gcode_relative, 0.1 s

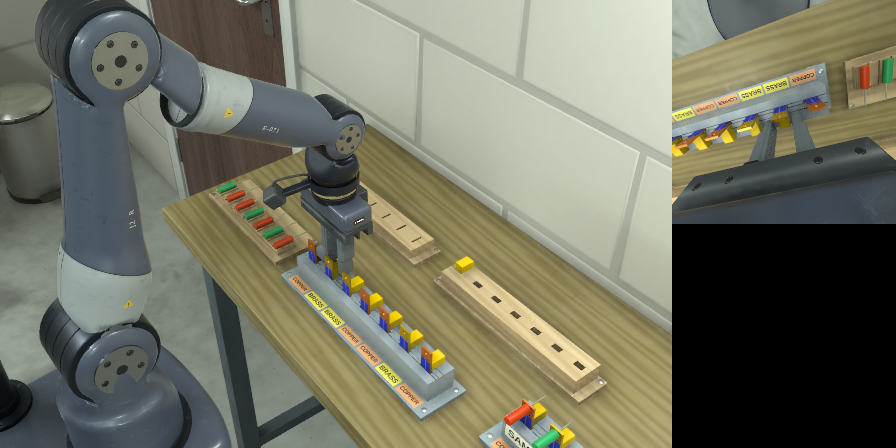R 415 -10 66, 0 0 -100, 8 100 0, 25. Base. Camera -112 -703 827, 47 62 -62, 77 -63 -4

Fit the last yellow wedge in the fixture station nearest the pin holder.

G91 G1 X5.1 Y-4.3 Z4.0
